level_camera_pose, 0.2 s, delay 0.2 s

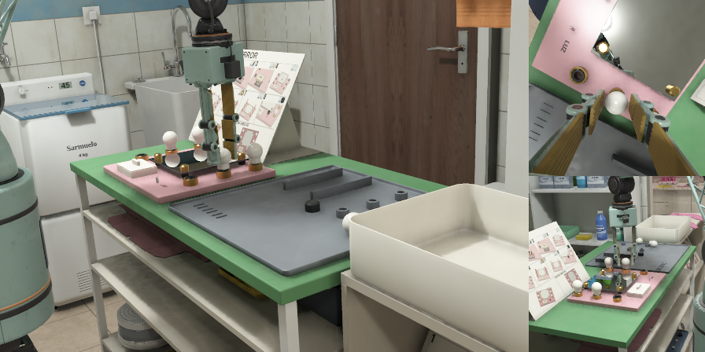R -120 350 1455, 0 100 0, 58 0 82, 47. Base. Camera 430, -2 27 96, 100 7 0
R470588614500600500558500582047 B500500500

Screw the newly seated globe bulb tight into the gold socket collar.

R470588614500600500493500600047
